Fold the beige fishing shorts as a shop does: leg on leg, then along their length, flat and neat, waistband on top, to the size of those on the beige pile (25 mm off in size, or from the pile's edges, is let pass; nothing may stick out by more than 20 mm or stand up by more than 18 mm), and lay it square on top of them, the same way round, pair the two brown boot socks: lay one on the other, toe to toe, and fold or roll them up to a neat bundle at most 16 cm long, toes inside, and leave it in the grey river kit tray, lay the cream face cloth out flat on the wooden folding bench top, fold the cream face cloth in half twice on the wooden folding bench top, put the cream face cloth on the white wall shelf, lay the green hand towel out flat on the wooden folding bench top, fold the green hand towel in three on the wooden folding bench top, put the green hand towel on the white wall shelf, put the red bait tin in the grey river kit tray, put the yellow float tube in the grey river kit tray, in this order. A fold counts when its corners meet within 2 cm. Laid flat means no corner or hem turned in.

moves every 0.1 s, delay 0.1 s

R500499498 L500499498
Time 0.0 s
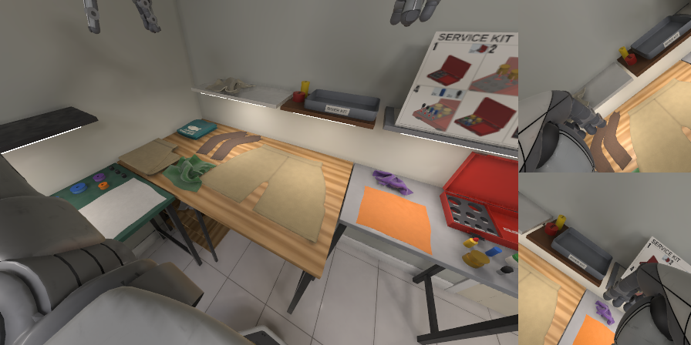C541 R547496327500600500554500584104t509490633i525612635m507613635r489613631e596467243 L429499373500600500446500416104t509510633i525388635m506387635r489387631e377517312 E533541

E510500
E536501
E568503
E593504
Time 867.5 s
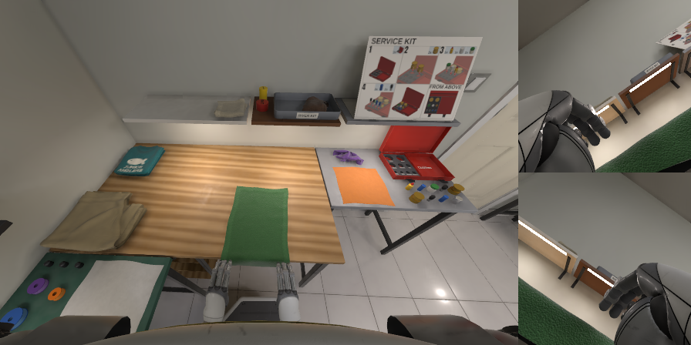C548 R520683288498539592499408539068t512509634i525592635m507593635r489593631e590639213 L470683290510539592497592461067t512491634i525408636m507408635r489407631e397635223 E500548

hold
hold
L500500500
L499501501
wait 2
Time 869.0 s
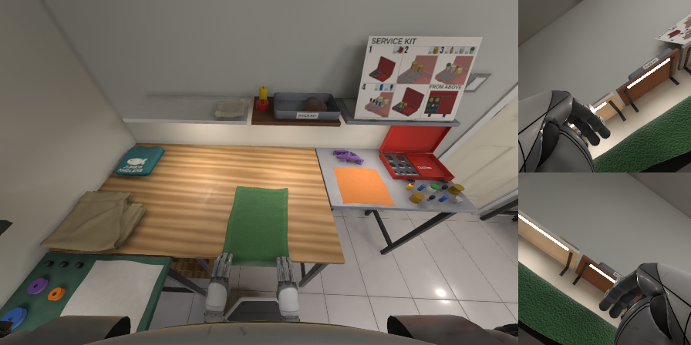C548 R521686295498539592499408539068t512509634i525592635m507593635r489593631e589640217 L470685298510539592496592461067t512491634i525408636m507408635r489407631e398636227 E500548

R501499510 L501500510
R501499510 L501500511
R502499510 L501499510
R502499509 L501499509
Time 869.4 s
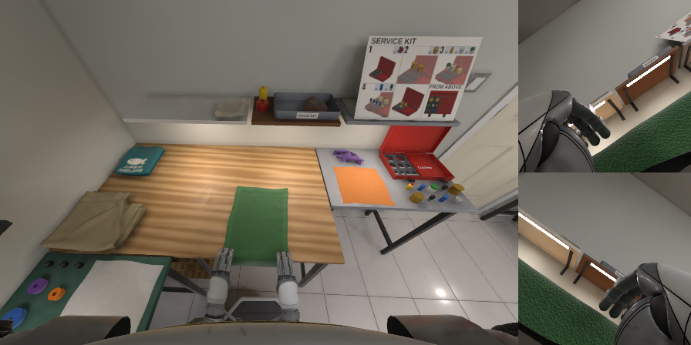C548 R521686300498539592499408539068t512509634i525592635m507593635r489593631e589641220 L471685303510539592496592461067t512491634i525408636m507408635r489407631e399637230 E500548

R501496505 L501497505
R500492500 L500494501
R500491497 L499493498
R499491497 L500493497
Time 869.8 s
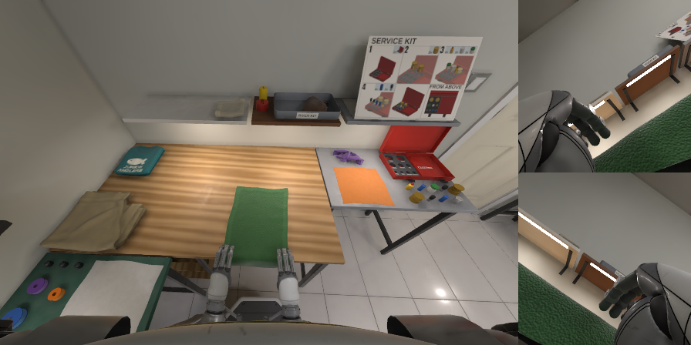C548 R522684301498539592499408539068t512509634i525592635m507593635r489593631e590640221 L471683304509539592496592461067t512491634i525408636m507408635r489407631e398637231 E500548

R499493496 L500494496
R500494495 L500495495
R500495495 L500495494
R500495495 L500495495
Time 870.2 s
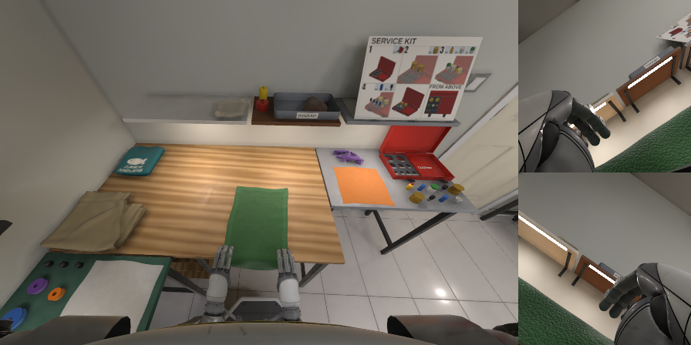C548 R521681299498539592499408539068t512509634i525592635m507593635r489593631e592640219 L471681303509539591496592461067t512491634i525408636m507408635r489407631e397636230 E500548

R500495496 L500495496
R500494497 L500495497
R500494498 L500494497
R500494498 L500493498
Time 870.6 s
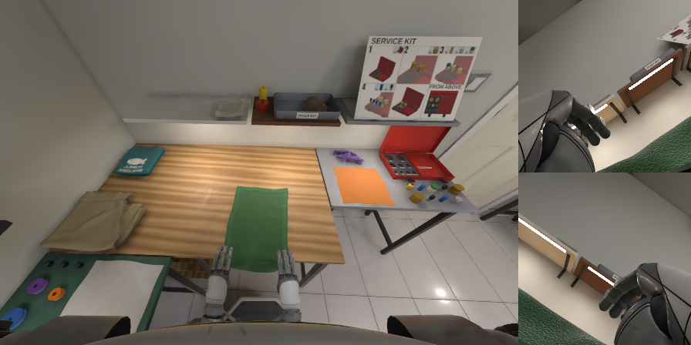C548 R521679298498539592499408539068t512509634i525592635m507593635r489593631e593639218 L470678301509539592496592461067t512491634i525408636m507408635r489407631e395635229 E500548

R500494497499500500500 L500494498499499501500
R500494497 L500494498
R500494496498500500500 L500494498498500500500
R500495497498500500500 L500495498
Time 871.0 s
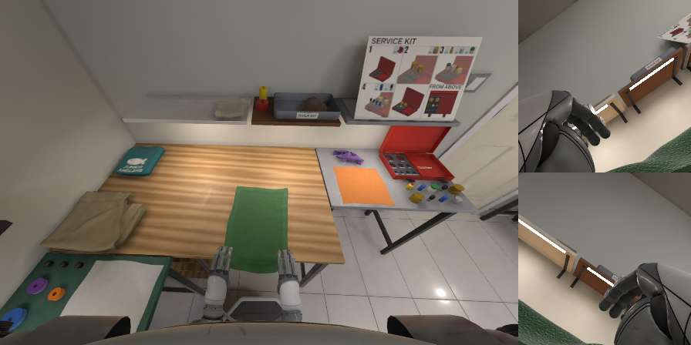C548 R521677297498541591499409541068t512509634i525592635m507593635r489593631e594638217 L470676300508541591496591460067t512491634i525408636m507408635r489407631e394634228 E500548

R500496498 L500496498499500500500
hold
hold
L500500500
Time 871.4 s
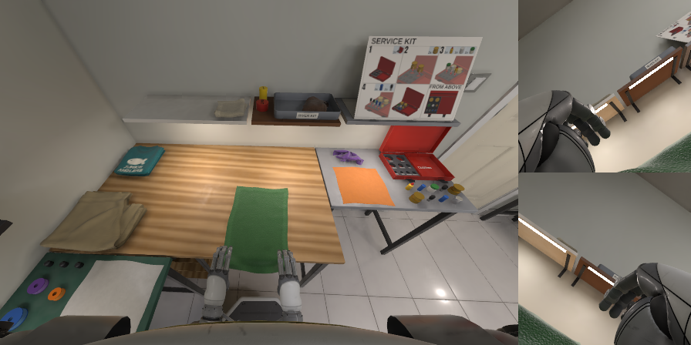C548 R521675296498542591499409542068t512509634i525592635m507593635r489593631e595638215 L470675300508542590496591458067t512491634i525408636m507408635r489407631e393634227 E500548

hold
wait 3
R500501499t500501500i500499500m500499500r500499500 L500500499t500498500i500501500m500501500r500502500
R500502498499500500500t501504500i500495500m500495500r500495500 L500502498t501495500i500504500m500505500r500505500
R500502498 L500502498r500505500
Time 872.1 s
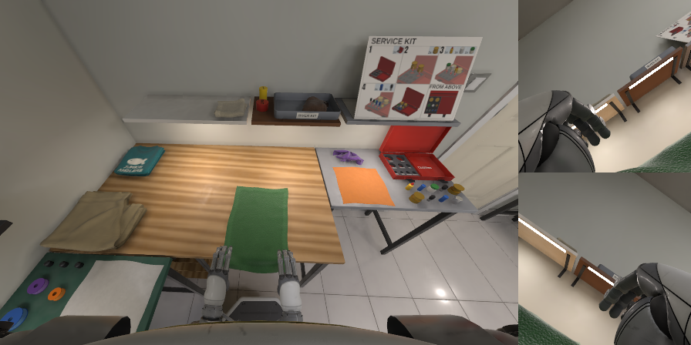C548 R521676296498542591499409542067t512509634i525592635m507592635r489593631e595638216 L470675300509542590496591458067t512491634i525408636m507408635r489407631e393634227 E500548

R500502498t501504500i500495500m500495500r500495500 L500502498499500500500t501495500i500504500m500505500r500505500
R500502498t501504500i500495500m500495500r500495500 L500502498t501496500i500505500m500505500r500505500
R501502498t501504500i500495500m500495500r500495500 L500502498t501496500i500505500m500505500r500505500
R501502498t501504500i500495500m500495500r500495500 L500502498t501496500i500505500m500505500r500505500
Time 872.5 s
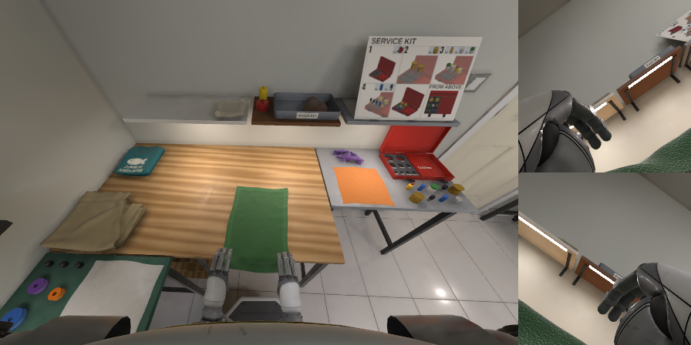C548 R521677296498543590499410543056t513514634i525586635m506586635r489587631e594638215 L470677299509543590496590457055t513485634i525413636m506414635r489414631e393634227 E500548

R500502498499500500500t501504500i500495500m500495500r500495500 L500503498t501496500i500505500m500505500r500505500
R500502498t501504500i500495500m500495500r500495500 L500503498t501496500i500506500m500505500r500505500
R500502498t501504500i500495500m500495500r500495500 L500502498499500500500i500506500m500505500r500505500
R500502498t501504500i500495500m500495500r500495500 L500501498t501497500i500506500m500505500r500505500
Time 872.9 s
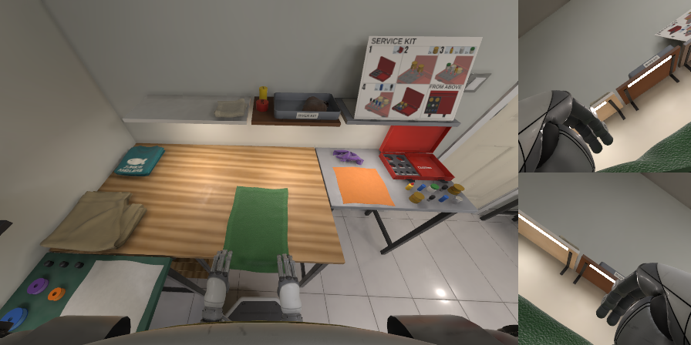C548 R521678295498544590499410544045t513519634i525579635m506580635r489580631e594638215 L470678299509543590496590457043t514480634i525420636m506421635r489420631e394634226 E500548

R500502498t501505500i500495500m500495500r500495500 L500502498t501497501i500506500m500505500r500505500
R500502498t501505500i500495500m500495500r500495500 L500502498t501496501i500506500m500505500r500505500
R500502498499500500500t501505500i500495500m500495500r500495500 L500502498t501496500i500506500m500505500r500505500
R500502498t501505500i500495500m500495500r500495500 L500502498t501494500i500506500m500505500r500505500
